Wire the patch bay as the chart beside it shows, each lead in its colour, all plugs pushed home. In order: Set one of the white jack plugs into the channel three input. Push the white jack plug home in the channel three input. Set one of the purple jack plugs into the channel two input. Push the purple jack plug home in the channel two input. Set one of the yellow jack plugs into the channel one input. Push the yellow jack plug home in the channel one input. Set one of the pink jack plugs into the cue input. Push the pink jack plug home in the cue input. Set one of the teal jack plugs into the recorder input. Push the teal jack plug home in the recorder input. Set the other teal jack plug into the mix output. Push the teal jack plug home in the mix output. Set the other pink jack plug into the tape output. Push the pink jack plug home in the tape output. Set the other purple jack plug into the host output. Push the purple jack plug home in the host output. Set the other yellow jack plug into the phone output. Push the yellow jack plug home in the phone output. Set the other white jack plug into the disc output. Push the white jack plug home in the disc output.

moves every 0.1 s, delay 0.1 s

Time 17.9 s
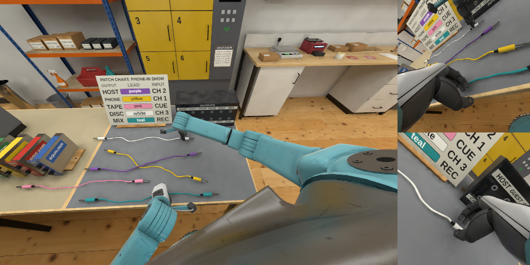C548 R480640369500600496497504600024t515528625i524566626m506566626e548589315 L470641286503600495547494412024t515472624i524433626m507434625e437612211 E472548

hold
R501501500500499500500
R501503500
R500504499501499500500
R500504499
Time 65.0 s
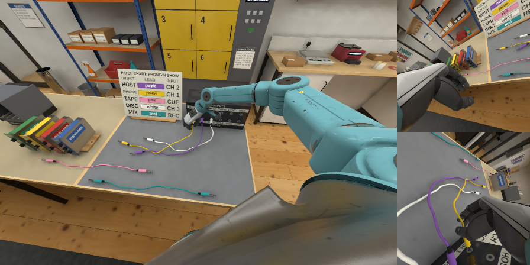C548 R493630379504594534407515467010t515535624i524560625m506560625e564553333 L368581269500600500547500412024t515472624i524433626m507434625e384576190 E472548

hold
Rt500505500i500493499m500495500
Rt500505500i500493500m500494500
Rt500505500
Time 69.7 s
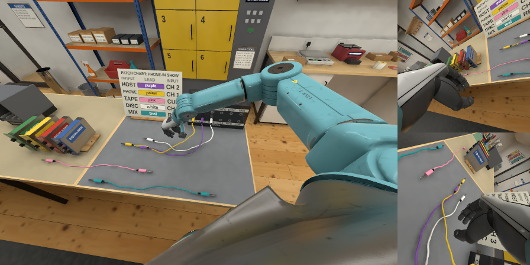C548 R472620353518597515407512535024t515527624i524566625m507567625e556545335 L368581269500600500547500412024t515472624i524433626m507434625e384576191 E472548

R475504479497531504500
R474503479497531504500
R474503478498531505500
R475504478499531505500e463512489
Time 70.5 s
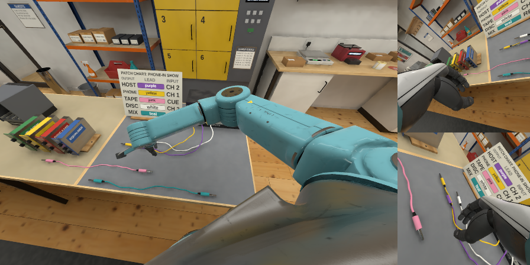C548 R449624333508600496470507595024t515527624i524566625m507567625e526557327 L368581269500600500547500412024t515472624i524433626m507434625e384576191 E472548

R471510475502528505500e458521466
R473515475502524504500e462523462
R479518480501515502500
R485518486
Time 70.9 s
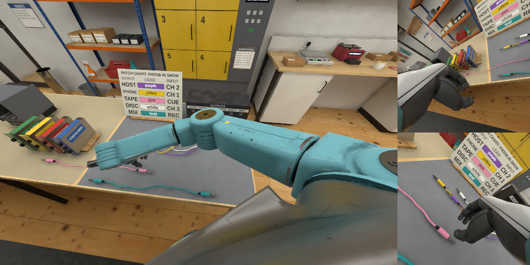C548 R437629322500600495508504600024t515527624i524566625m507567625e508566313 L368581269500600500547500412024t515472624i524433626m507434625e384576191 E472548

R492513493
hold
hold
R500500500
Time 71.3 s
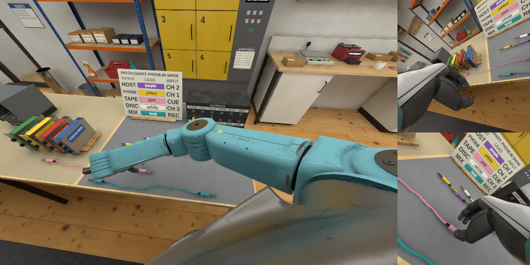C548 R434633320500600496510504599024t515527624i524566625m507567625e503568306 L368581269500600500547500412024t515472624i524433626m507434625e384576191 E472548

hold
R499508501
R497517501501501501500e498513489
R497520500e498515487
R499517500500500500500
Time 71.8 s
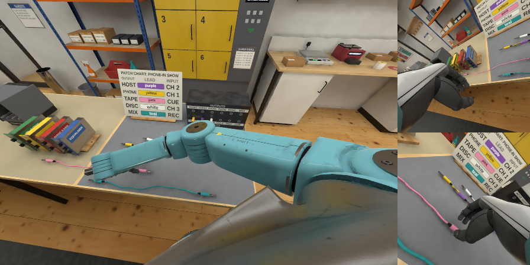C548 R434637320499600496510504599024t515527624i524566625m507567625e503571304 L368581269500600500547500412024t515472624i524433626m507434625e384576190 E472548

R500512501
R500508500
R500504500
hold
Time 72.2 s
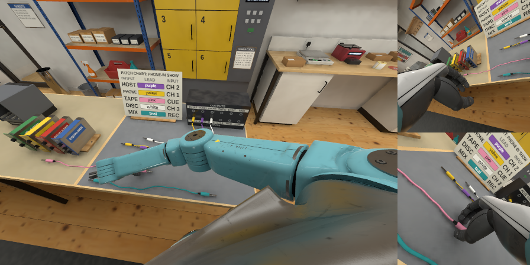C548 R433642320499600496510504599024t515527624i524566625m507567625e502574301 L368581269500600500547500412024t515472624i524433626m507434625e384576191 E472548

hold
Rt500501500i500499500m500499500
Rt500504500i500495500m500496500
hold
Rt500504500i500495500m500495500
Rt500504500i500495500m500495500
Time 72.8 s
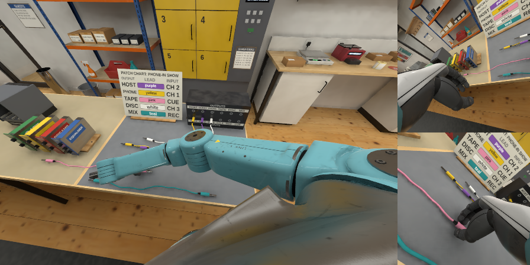C548 R434643320499600497510503599019t515530624i524563625m507564625e502574301 L368581269500600500547500412024t515472624i524433626m507434625e384576191 E472548

Rt500504500i500495500m500495500
Rt500504500i500494500m500495500
Rt500499500i499494500m499500500
Rt501507497i499496498m499497498
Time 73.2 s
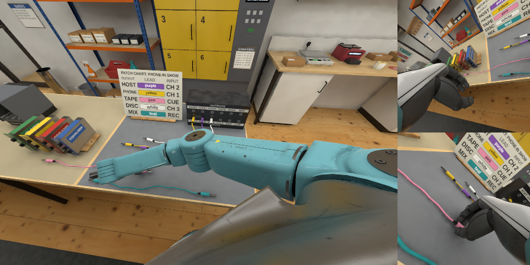C548 R434643320499600497510503599011t515533625i525559626m507559626e502574301 L368581269500600500547500412024t515472624i524433626m507434625e384576191 E472548

Rt502518494i498493496m499493496
Rt503527489i497489494m500489494
R500494499t503525490
R501485500m499489495
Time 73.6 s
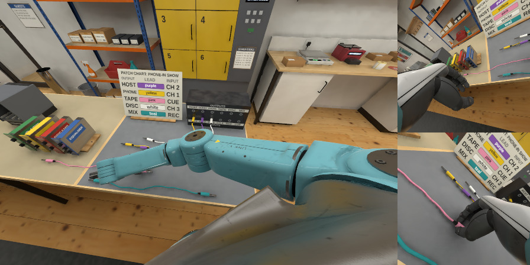C548 R434643320499600496510504599008t515535624i524558625m506558624e502574301 L368581269500600500547500412024t515472624i524433626m507434625e384576191 E472548

R505474502500497500500t503523491
R511468504500494500500
R524471509500491500500
R537477513500488499500e543491539
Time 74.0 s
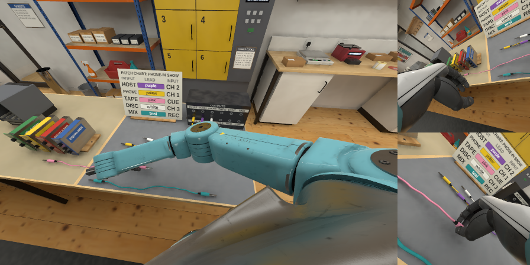C548 R436633321499600497506503600008t515535624i523558625m505558624e506571308 L368581269500600500547500412024t515472624i524433626m507434625e384576191 E472548

R546485516500485499500e552491539
R550493517500484499500e558492534
R551497517500483499500e561491528
R552497517500482499500e563488522
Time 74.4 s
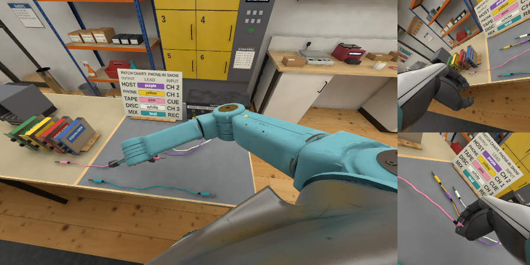C548 R454626327500600497485503599008t515536624i523558625m505558624e528568324 L368581269500600500547500412024t515472624i524433626m507434625e384576190 E472548

R551496517500482499500e565486516
R550497517500482499500e565483510
R549497517501482499500t502523490
R549497517501482499500
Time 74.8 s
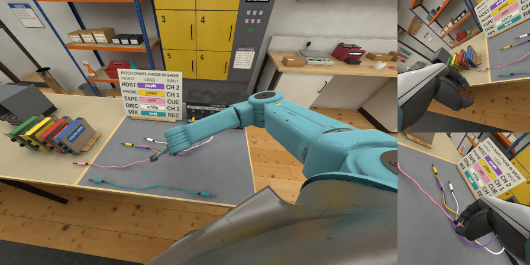C548 R476625334502600499459502591008t515536624i523558625m505558624e555562332 L368581269500600500547500412024t515472624i524433626m507434625e384576190 E472548

R549497516500481500500
R548497516500481500500
R548496516500482500500
R548496516500482499500t501522491e549477479
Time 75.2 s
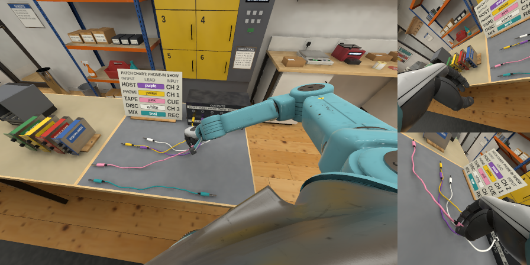C548 R494623341502600500438501579007t515536623i523558625m505558624e583554328 L368581269500600500547500412024t515472624i524433626m507434625e384576190 E472548

R549497516501482499500e544478476
R549497517501481500500e539481474
R548498517500482500500e532485475
R545498516500484500500e525488478
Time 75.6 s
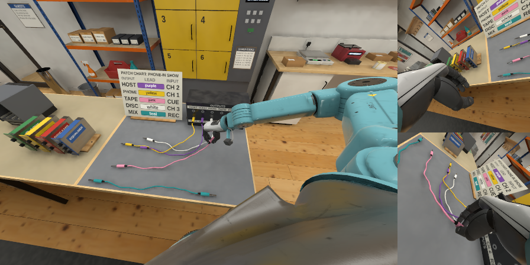C548 R518622348503600502417501556007t515536623i523558625m505558625e602545318 L368581269500600500547500412024t515472624i524433626m507434625e384576191 E472548

R544498515501484500500
R544499515501485500500
R544501516500485500500
R543504519500485500500
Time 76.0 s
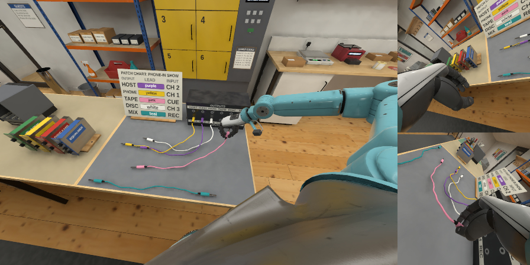C548 R538621355501600504407500536007t515536623i523558625m505558625e612542309 L368581269500600500547500412024t515472624i524433626m507434625e384576191 E472548

R539507522500486500500
R529512524501488500500
R518515524501490500500
R509515521500494500500
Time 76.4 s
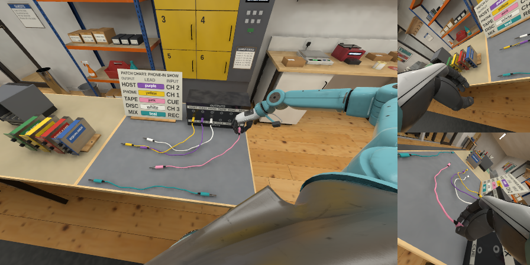C548 R554624365500600504401499517007t515536623i523558625m505558625e612543309 L368581269500600500547500412024t515472624i524433626m507434625e384576191 E472548

R503511515
R500506507
hold
hold
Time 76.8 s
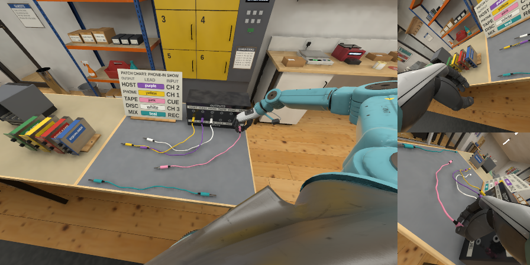C548 R556629371500600504401499512007t515536623i523558625m505558625e607546314 L368581269500600500547500412024t515472624i524433626m507434625e384576190 E472548

hold
R501500501501499500500
R501499503501497499500
R501499504500496499500
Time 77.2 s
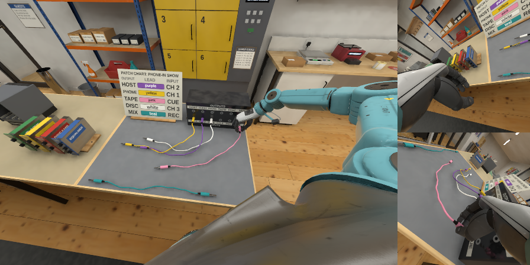C548 R556629372500600505401499511007t515536623i523558625m505558625e607546314 L368581269500600500547500412024t515472624i524433626m507434625e384576191 E472548

R500499505
R500500505t500522491
R500500506
R501500506
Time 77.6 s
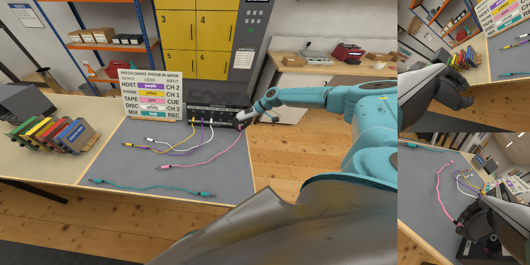C548 R556629374500600505400500508007t514536623i523558625m505558625e605546315 L368581269500600500547500412024t515472624i524433626m507434625e384576191 E472548

R500499505
R500499505
R500499503
hold
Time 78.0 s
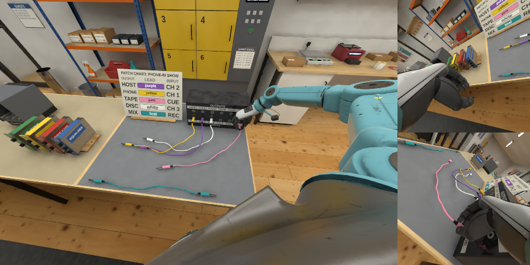C548 R557628376500600505400500508007t514536623i523558625m505558625e603547317 L368581269500600500547500412024t515472624i524433626m507434625e384576191 E472548

hold
R500498501
R500498503
R501498506
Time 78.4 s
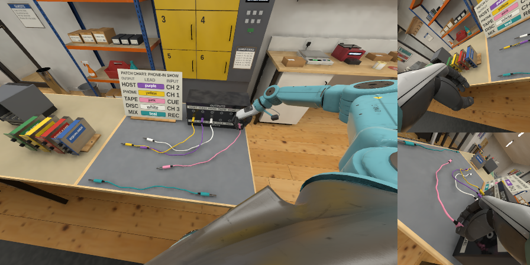C548 R557628376501600505400500508007t514536623i523558625m505558625e603547317 L368581269500600500547500412024t515472624i524433626m507434625e384576191 E472548

R501499507
R501499509
R501500510
R500500506
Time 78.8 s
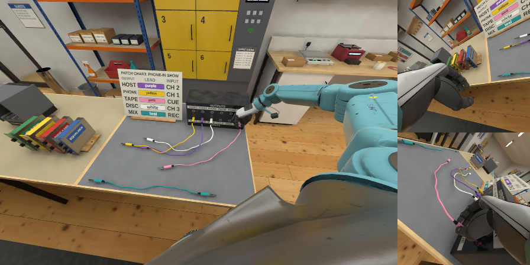C548 R557628379500600504400500508007t515536624i523558625m505558625e601548318 L368581269500600500547500412024t515472624i524433626m507434625e384576191 E472548

hold
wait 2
R501500502t499511496i499494498m500495498
R501500500t499500500i500499500m500499500
R500500500t500499500i500501500m500501500
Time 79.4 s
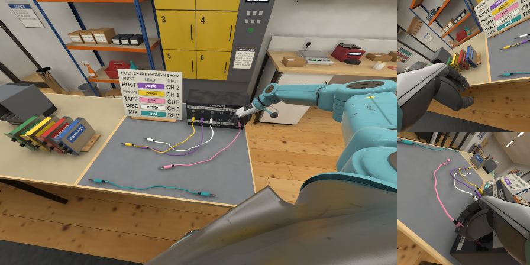C548 R557628379500600504400500508008t515536624i523558625m505558625e601548319 L368581269500600500547500412024t515472624i524433626m507434625e384576191 E472548

R500500500t500499500i500502500m500502500
Rt500499500i500502500m500502500
Rt500498500i500503500m500503500
Rt500497500
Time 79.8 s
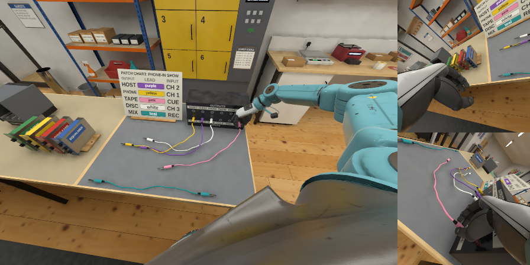C548 R557628379500600505400500508013t515533624i523561625m505560625e601548318 L368581269500600500547500412024t515472624i524433626m507434625e384576191 E472548

Rm500502500
Rt500498500i500501500m500502500
Ri500501500m501502500
hold
R500500499501499500500
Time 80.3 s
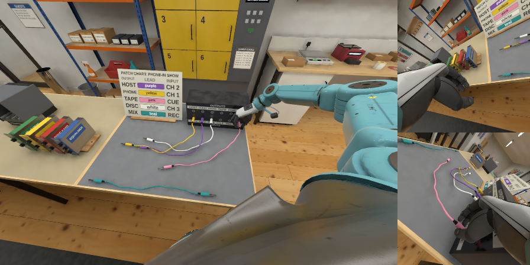C548 R557628379500600505400500508018t515530624i523563625m506563625e601548318 L368581269500600500547500412024t515472624i524433626m507434625e384576191 E472548

R500501496504494498500
R501502493508489497500
R500502491509486496500e507494494
R500502490509485496500e507494494
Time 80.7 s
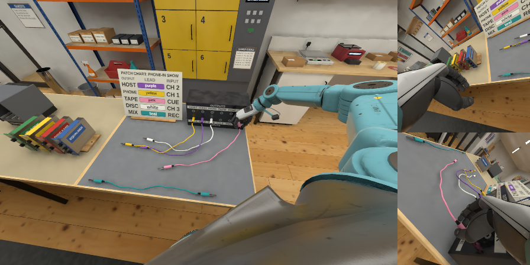C548 R557628377502599513400503497019t515530624i523564625m506564625e603547317 L368581269500600500547500412024t515472624i524433626m507434625e384576191 E472548

R500502491510485496500e506496496
R501503490510485496500t500502500i500498500m500497500
R501503490509486496500t500503500m500498500
R501503491508487496500t501512497i499494498m500494498
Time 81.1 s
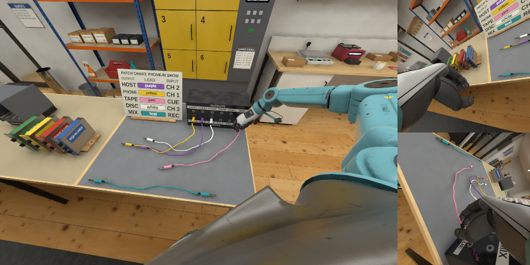C548 R557629373504596528404511476017t515531624i523563625m506563625e606545315 L368581269500600500547500412024t515472624i524433626m507434625e384576191 E472548

R501502495506492497500t500501500i500499500m500499500
R500501498502497499500t501508498i500495499m500495499
R500500499t500495502i501502501m500502501
Rt500502500i500499500m500498500
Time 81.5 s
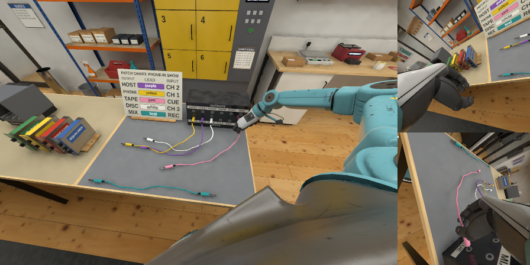C548 R558630372504594535407516467007t516538623i523559625m506559624e608545313 L368581269500600500547500412024t515472624i524433626m507434625e384576191 E472548

Rt499496502i500500501m500499501
Rt500502501i500496501m500496501
Rt500502501i500496500m500496500
Rt500505500i500493500m500495500
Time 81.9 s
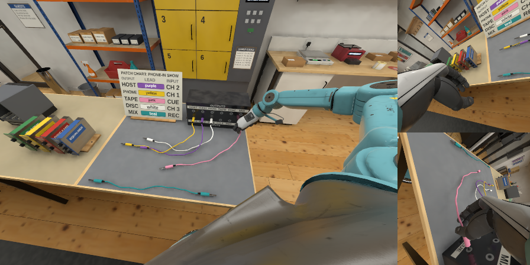C548 R557630372504594534407516467008t515536625i524559626m507557626e608545313 L368581269500600500547500412024t515472624i524433626m507434625e384576191 E472548

Rt500506500i500492499m500494500
R501500501t500505500m500499500
R502500504t500507500i500491498
R502501507t500507499i499496499m500498498
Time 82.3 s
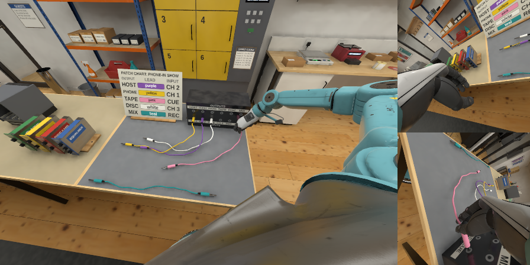C548 R558630372504594534407516467001t515539625i525555627m507556627e608545313 L368581269500600500547500412024t515472624i524433626m507434625e384576191 E472548

R501501508t501514495i497491497m499490496
R501500509t502523489i495486494m498484493
R502500511t503529485i495482492m498481491
R502500513
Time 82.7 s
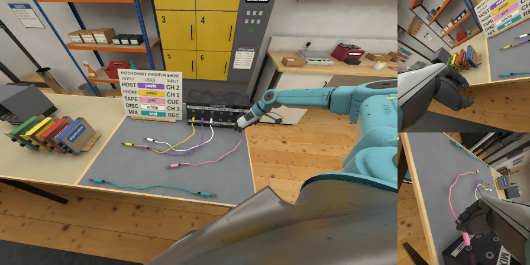C548 R558630373504594534407516467000t516544624i525552626m506556626e607545314 L368581269500600500547500412024t515472624i524433626m507434625e384576191 E472548

R501499513t501525487
R501498515i492488495
R502498514
R502499512
